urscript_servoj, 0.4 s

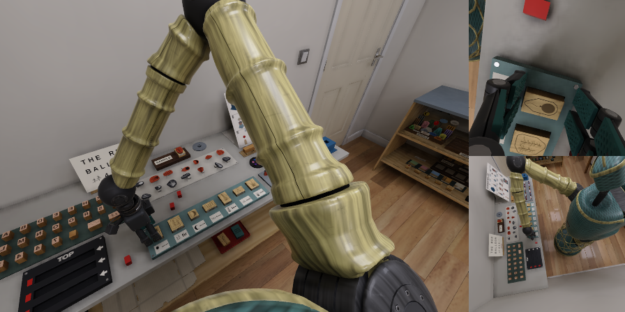R joints 127 14 34 122 108 41 -3, 576 -63 44, -1 -9 -100, 99 -12 0, 58. Torso joints 629. Base. Head -40 40. Camera 115 -54 683, 59 -49 -64, -64 -77 0
servoj([2.2179, 0.2382, 0.5866, 2.1340, 1.8764, 0.7214, -0.0454])
rq_move(123)
set_torso([0.629])
set_base([0.000, 0.000, 0.0000])
set_head([-0.6964, 0.7005])

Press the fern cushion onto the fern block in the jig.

servoj([2.2368, 0.4467, 0.5232, 2.1324, 1.8506, 0.7087, -0.2450])
rq_move(107)
set_base([0.000, 0.000, 0.0004])
